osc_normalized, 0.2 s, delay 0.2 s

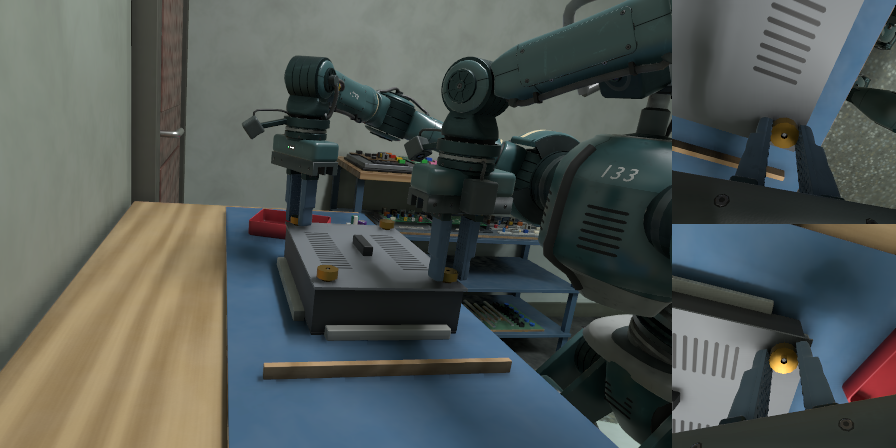R 530 -114 89, 0 0 -100, 46 -89 0, 24. L 382 123 90, 0 0 -100, -99 -12 0, 22. Base. Camera 648 643 272, -22 -94 -24, -97 20 10

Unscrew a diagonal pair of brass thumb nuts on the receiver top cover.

[0.000, 0.000, 0.000, -0.001, 0.003, 0.004, 0.99, 0.000, 0.000, 0.000, -0.003, -0.003, -0.002, 1.00, 0.000, 0.000, 0.000]
